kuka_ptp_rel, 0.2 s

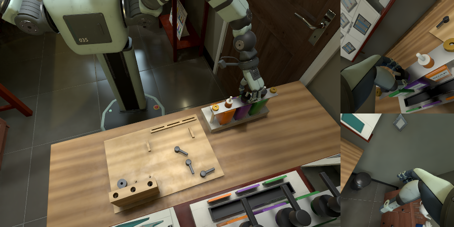R joints 170 36 41 88 78 -27 -37, 473 -328 1240, 1 1 -100, 96 -29 1, 81, tips 13 -10 103, 18 89 104, 3 90 105, -11 90 102. L joints 147 26 -60 105 -33 0 -19, 383 577 944, -1 0 -100, -89 -46 1, 29, tips 14 -19 104, 19 -60 105, 5 -60 105, -8 -34 52. Torso joints 697. Base. Camera 813 277 1536, -54 1 -84, 7 100 -3

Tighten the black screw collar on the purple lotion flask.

R: PTP_REL {A1 -0.02, A2 -0.08, A3 0.05, A4 0.02, A5 0.01, A6 -0.01, A7 0.08}
L: PTP_REL {A1 0.23, A2 8.49, A3 -2.05, A4 -10.89, A5 -13.20, A6 -12.52, A7 -17.35}
L: GRIP(13.6)
L: SET_thumb({thumb_x -0.5, thumb_y -3.3, thumb_z -1.0})
L: SET_ring({ring_x 0.0, ring_y 0.0, ring_z -1.6})
